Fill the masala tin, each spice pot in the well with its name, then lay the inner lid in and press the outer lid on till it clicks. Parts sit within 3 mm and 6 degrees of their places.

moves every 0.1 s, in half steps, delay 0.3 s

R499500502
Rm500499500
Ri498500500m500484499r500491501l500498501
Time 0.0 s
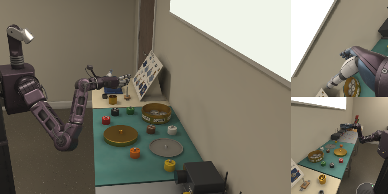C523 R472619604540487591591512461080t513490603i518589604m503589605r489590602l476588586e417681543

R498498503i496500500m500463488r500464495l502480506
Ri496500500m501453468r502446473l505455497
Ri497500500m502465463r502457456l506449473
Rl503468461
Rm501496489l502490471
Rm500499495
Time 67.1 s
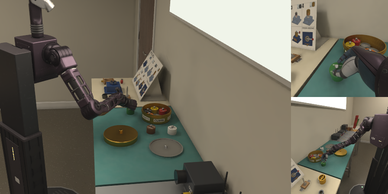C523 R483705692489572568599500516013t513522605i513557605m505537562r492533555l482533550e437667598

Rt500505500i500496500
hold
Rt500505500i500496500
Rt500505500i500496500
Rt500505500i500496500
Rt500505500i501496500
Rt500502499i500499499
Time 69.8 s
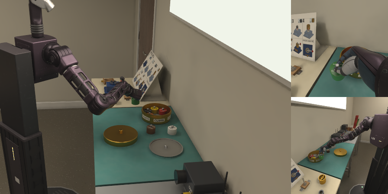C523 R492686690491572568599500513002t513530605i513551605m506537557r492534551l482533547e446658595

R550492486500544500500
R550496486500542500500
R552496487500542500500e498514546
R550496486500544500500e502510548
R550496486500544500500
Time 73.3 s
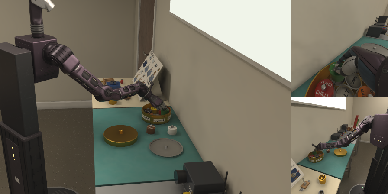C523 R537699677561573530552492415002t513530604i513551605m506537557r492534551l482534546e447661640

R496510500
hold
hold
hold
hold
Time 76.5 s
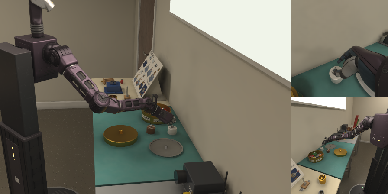C523 R544697632539573556582501442012t513522604i513557605m506537562r492533555l482533550e448653590

hold
R499500502
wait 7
R501510505
R505522510499498497500
R506530513
R504530512
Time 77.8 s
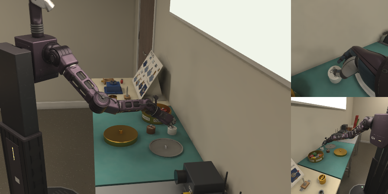C523 R544698632539573556581501442012t513522604i513557605m506537562r492534555l482533550e448653591

R504526509
R500520507
R500510504
hold
hold
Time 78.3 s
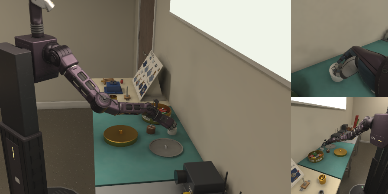C523 R546705634539573556582500443012t513522604i513557605m506537562r492534555l482533550e449656597

R497500501
hold
Rt500504500i500495500
hold
Ri500495500
Rt500503500i500494500
Rt500503500i501494500
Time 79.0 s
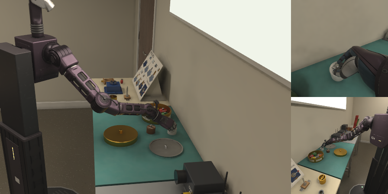C523 R546705634539573556582500443007t513525604i513553606m506537562r492534555l482533550e449656598

Ri501494500
Rt500501500i501496499
Rt501504499i501494498m500500498r500501498l500500499
Rm500500497r500500497l500500498
Rt500508498i500493498
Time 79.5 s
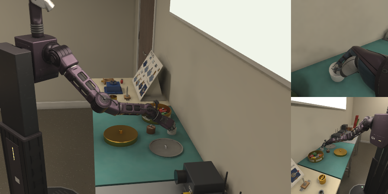C523 R546705634539573556582500443004t513526605i513549606m506537562r492534555l482533550e449656598

R497486501t500507498i501494498m500500497r500500498l501500498
R497468501r500501498l501501498
R498440503
R494416510
R486414524e508472467
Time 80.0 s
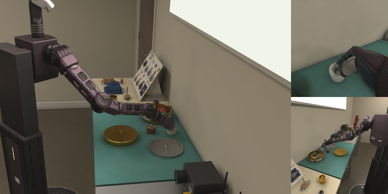C523 R546703634539573556582500443003t512527604i514548606m506537558r492534552l482533547e449656597

R479430539
R479458539
R487480525
hold
Rt502506499m500500499
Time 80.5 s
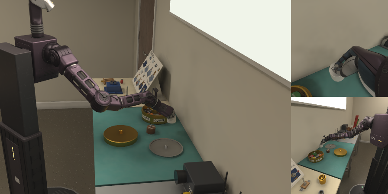C523 R543687640539573556582500443003t512527604i514548606m506537558r492535551l483534546e450652591

hold
R495498504
R488494521500494500500
R480490542500488500500
R469486568500482500500
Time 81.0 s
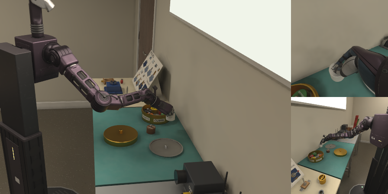C523 R543686641539573556582500443003t513527605i514548606m506537557r492535551l483534546e450652591

R461486584499478502500
R457490595499476502500
R457492595499476502500e509504528
R458498589501476503500e509506528
R463500578502478501500e507506527
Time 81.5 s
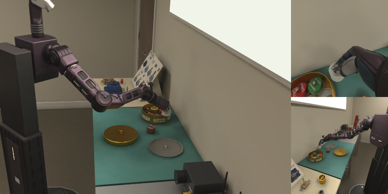C523 R535684657530574561589500455003t513527605i514548606m506537557r492535551l483534546e451653595

R467506567502482501500e504508528
R473508556500486500500
R478512545500488500500
R481514535500490500500
R487512525
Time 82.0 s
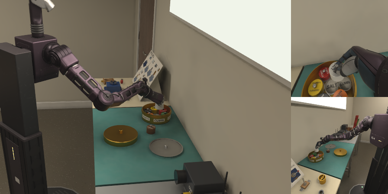C523 R527685675519574565595501470003t513527605i514548606m506537557r492535551l483534546e452655602

R491508515
hold
hold
hold
hold
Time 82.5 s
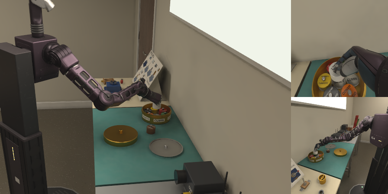C523 R525688681516574566597501474003t513527605i514548606m506537557r492535551l483534546e451657606

hold
hold
R498516499
R499536497
R498552496
R498554496
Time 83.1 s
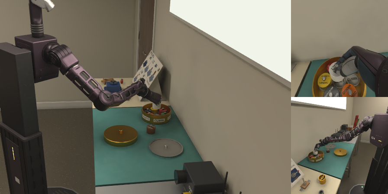C523 R525689681516574566597501474003t513527605i514548606m506537557r492535551l483534546e451657606

R497552498
R497544501
R497534501
R497522501
R497512501
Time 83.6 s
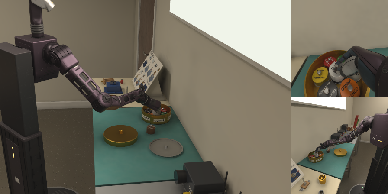C523 R525701680516574566597502474003t513527605i514548606m506537557r492535551l483534546e448661609

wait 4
Rt501503499i500497499
Rt499500500i500500501
Rt500498500i500502500
Rt500496500i500504499
Rt500493500i500508498m500500501r500500501l500500501
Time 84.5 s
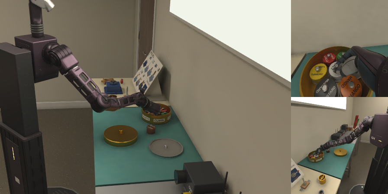C523 R525704680516574566597501474003t513527605i514549606m506537557r492535551l483534546e447662610

Rt500496500i499508498m500500503r500500502
Rt500499500i499505500m500500502r500499503l500499502
Ri499501500m500500502l500499502
R497486501m500500502l500499502
R497464501r500500502
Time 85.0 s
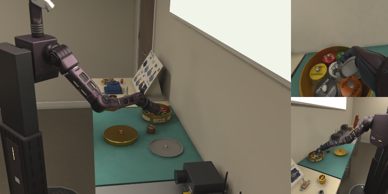C523 R525705680516574566597501474013t513521605i513557605m506537559r492534552l482534547e447662610

R497444486495498501500t499500500m499500502l500500501e519474465
R491432460487496502500e524460440
R485444428481494505500e522448417
R480466402476494504500m500500501e513442405
R478486389474492505500
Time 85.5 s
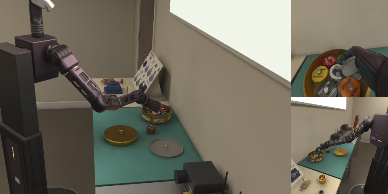C523 R524697679516575564597501475012t513522605i513557605m505537561r492534555l482533550e450658604

R477494386474492505500
R478496393474492505500
R479498403476494504500
R482502417479494504500
R484508430484494504500
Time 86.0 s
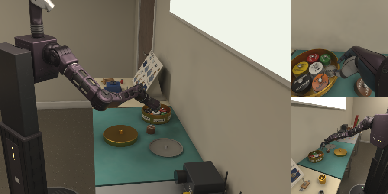C523 R520692654510587549598500480012t512522605i513557605m505536562r492534556l482533550e451643583

R487512443486496503500
R489516456487496502500e498468480
R492516470
R495516481
R496510491
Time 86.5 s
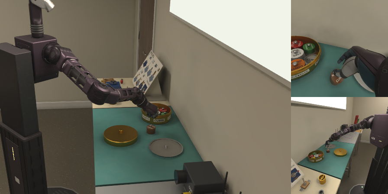C523 R516693636506593537599500484012t512522605i513557605m505536562r492534556l482533550e450632573

hold
hold
hold
hold
hold
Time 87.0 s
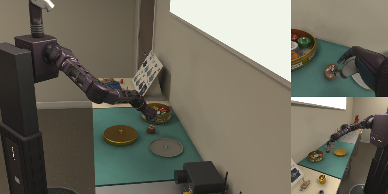C523 R515696632505594534599500485012t512522605i513557605m505536562r492534556l482533550e449631572

R501512503
R501526505
R500536507
R499534509
R499530506
R499522506498500499500
R498514503
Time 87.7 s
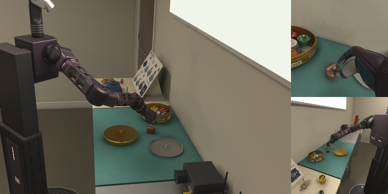C523 R516702633505594534599500485012t512522605i513557605m505536562r492534556l482533550e448637574

hold
hold
hold
Rt500506500i500495500
hold
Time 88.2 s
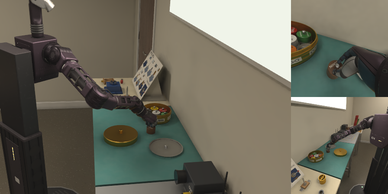C523 R516705634505594533599500485012t512522605i513557605m505536562r492534556l482533550e447640576

Rt500506500i500495500
Rt500506500i500494500
Rt500505500i501495500
Rt500502499i500498499
Rt501506498i501494498m500500499r500500498l500500499
Rt501505498i501495498m500500497l500500498
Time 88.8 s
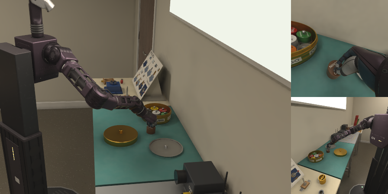C523 R516705634505594533599500485003t512528605i513551606m505537562r492534556l482533550e447640576

Rt501507498i501494498r500500497
Rm500500497l501501498
R499494502
R500478500i501494499m500500498r499501498l500501499
R499456502
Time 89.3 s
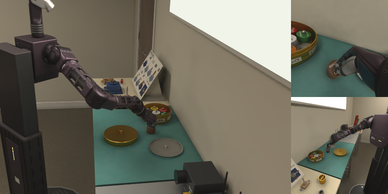C523 R516705634505594533599500485002t513529605i513550605m505537559r492534553l482533548e447640576

R500430507
R503414518e527434493
R510422534
R513444545
R509470536
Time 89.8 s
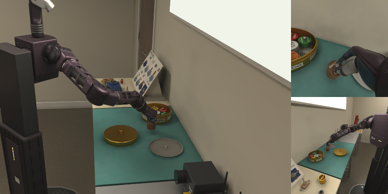C523 R516694635506594534599500485002t513529605i513550606m505537558r491535551l482534547e450631573

hold
R500496504
hold
hold
hold
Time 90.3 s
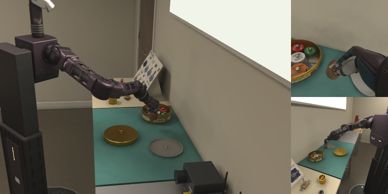C523 R518686641505594533599500485002t513529605i513550606m505537558r491535551l482534547e454629576

R503496518500496500500
R511490537498490499500
R519486558499486497500
R523488570499482497500
R523492574499482497500
R522498569499482497500
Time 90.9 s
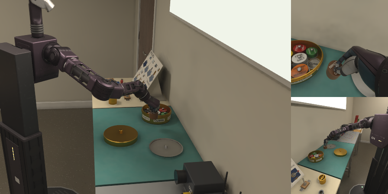C523 R520685645504594533599500489002t513529605i513550606m505537558r491535551l482534547e455632580

R519504558499484497500
R515510549499486497500
R510512538499490497500
R508514530499494497500
R505510519
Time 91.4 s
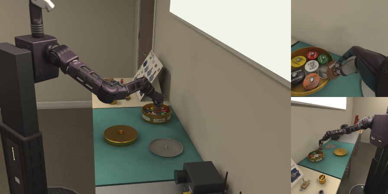C523 R526685661501594533600498503002t513529605i513550606m505537558r491535551l482534547e459641594

R502508513
R499502506501500498500
hold
hold
hold
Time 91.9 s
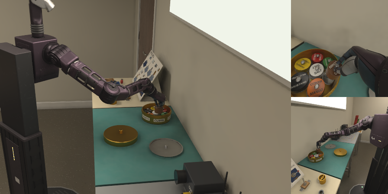C523 R527688667500595532600497507002t513529605i513550606m505537558r491535551l482534547e459644599

hold
R498516499
R498534499
R496552500
R496554500
